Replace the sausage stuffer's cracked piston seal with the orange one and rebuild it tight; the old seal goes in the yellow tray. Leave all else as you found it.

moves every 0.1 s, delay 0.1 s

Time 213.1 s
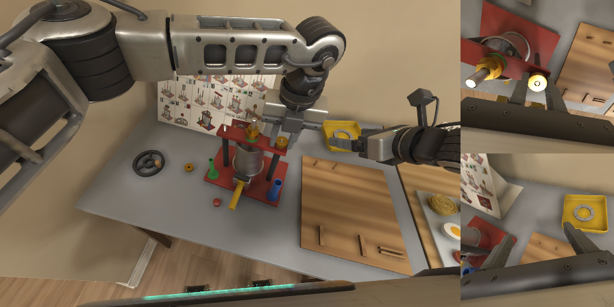C555 R574590329477566572595500531089e629526237 L529586317500600500595500468029e459525301 E496554

L501500500500561501500
L501500500500561500500
L501500499500561500500
L501500499500561500500
L501500499500561500500
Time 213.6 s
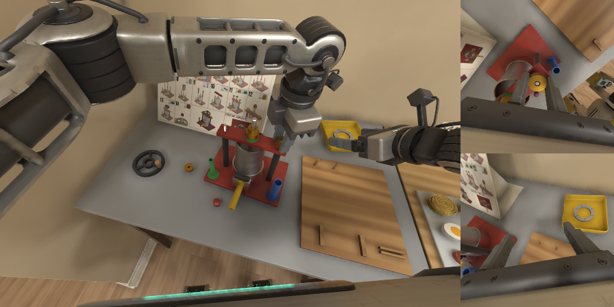C555 R574590329477566572595500531089e629526237 L529586317500600500512500401029e459526301 E496554

L501500499500560500500
L501500499500560500500
L501500499500561500500
L501500498500561500500
L501499498500561500500
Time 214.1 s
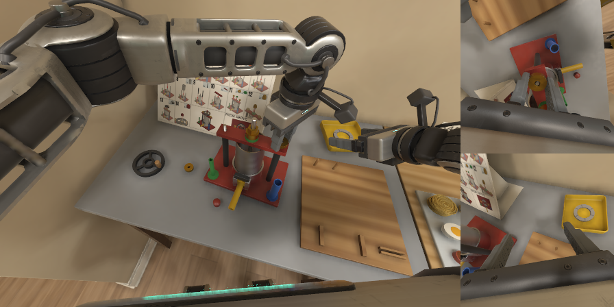C555 R574590329477566572595500531089e629526237 L529586317500600500416500445029e458527301 E496554

L501499498500561500500
L501499498500561501500
L500499498500561501500
L500499498500560500500
L500499498500555501500
